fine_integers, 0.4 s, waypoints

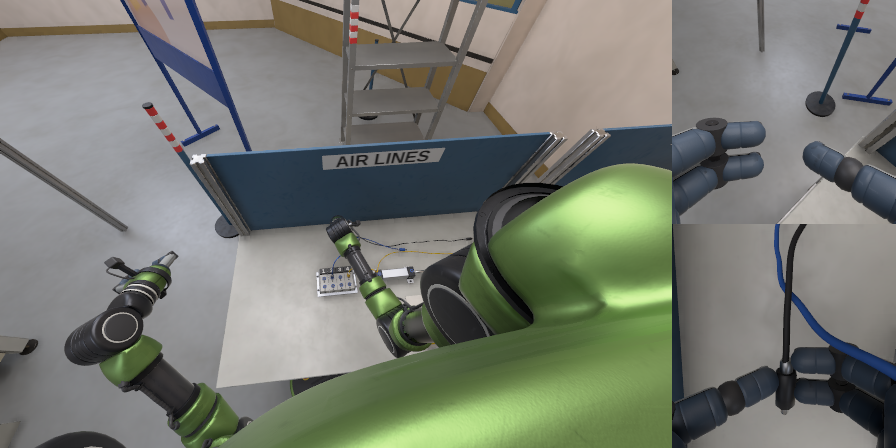R 523 -272 86, 4 -19 -98, -98 20 -8, 8, tips 0 -12 126, 12 13 129, -12 13 129. L 506 310 401, 75 34 -57, 42 -91 0, 24, tips 0 21 129, 12 -20 130, -12 -20 130. Base. Camera 95 -30 949, 49 -24 -84, -44 -90 0
52350,-27224,8607,19172,-23600,2730,787,0,-1209,12644,1151,1302,12869,-1152,1275,12920,50586,30958,40061,-25616,-5688,-13390,2362,0,2073,12898,1152,-2000,13019,-1151,-1999,13019,0,0,0

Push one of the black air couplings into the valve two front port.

52737,-25948,16773,18477,-20052,6926,0,0,-795,12576,1151,1088,12772,-1152,798,12792,50616,30914,40056,-25618,-5684,-13388,2317,0,2095,12907,1151,-2028,13032,-1151,-2028,13032,60,20,0
